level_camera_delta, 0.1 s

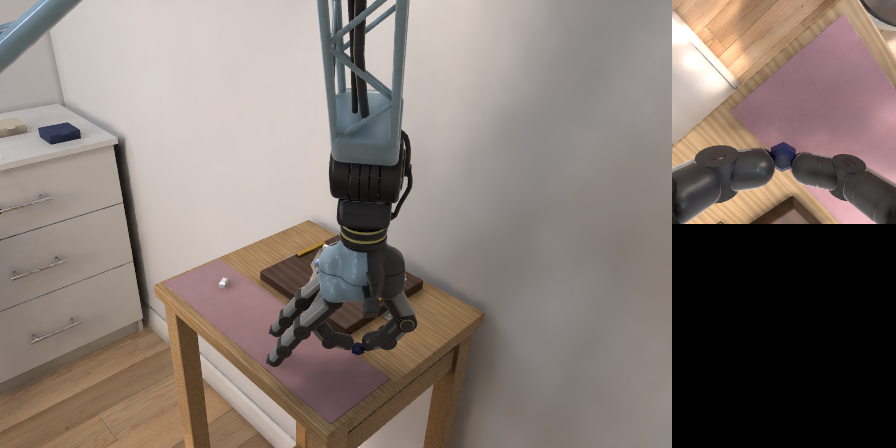R 48 526 601, 1 100 0, -100 1 -3, 11, tips 0 -19 158, 30 116 164, 0 15 160, -30 116 164. Camera 1449, 2 48 88, 100 -3 0

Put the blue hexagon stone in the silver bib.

R499497558500494500498t500501499i500499500m500499500r500499501
